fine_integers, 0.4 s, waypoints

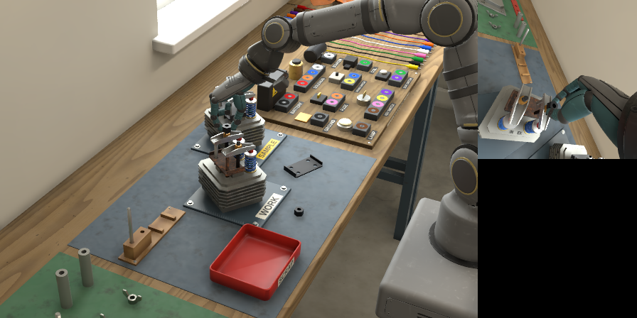R 561 -5 159, 0 -2 -100, 86 52 -1, 4, tips 13 28 104, 13 52 105, 6 37 55. Base. Camera 9 1082 887, 36 -75 -55, -90 -44 2
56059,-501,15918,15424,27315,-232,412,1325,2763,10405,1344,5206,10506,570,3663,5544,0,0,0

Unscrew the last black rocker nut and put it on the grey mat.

56126,-511,16181,4827,31047,4,0,1417,4219,9919,1584,3614,9909,571,3715,5340,-6,-12,-5
